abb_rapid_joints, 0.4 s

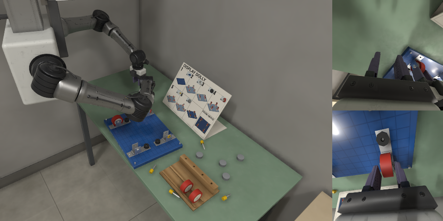R joints 61 10 -89 77 63 -80 -121, 501 22 89, 0 0 -100, -19 98 0, 36. L joints 82 40 -112 98 80 -65 -91, 509 210 149, 0 0 -100, 46 -89 0, 36. Torso joints 481. Base. Camera 114 -1117 1052, 32 70 -63, 93 -37 6
T_ROB_R: MoveAbsJ [60.5,9.6,-89.4,77.0,62.5,-79.8,-121.1], vmax, fine, tool0;
T_ROB_R: g_MoveTo 35.8;
T_ROB_L: MoveAbsJ [82.3,39.7,-111.7,97.5,79.8,-64.6,-91.4], vmax, fine, tool0;
T_ROB_L: g_MoveTo 36.0;
Set_torso [481.2];
Set_base [0.0,0.0,0.0];

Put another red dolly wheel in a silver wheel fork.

T_ROB_R: MoveAbsJ [63.3,16.8,-86.5,87.0,64.8,-84.5,-107.9], vmax, fine, tool0;
T_ROB_R: g_MoveTo 41.8;
T_ROB_L: MoveAbsJ [82.3,39.6,-111.8,97.6,79.8,-64.5,-91.3], vmax, fine, tool0;
Set_base [-0.1,0.0,0.0];
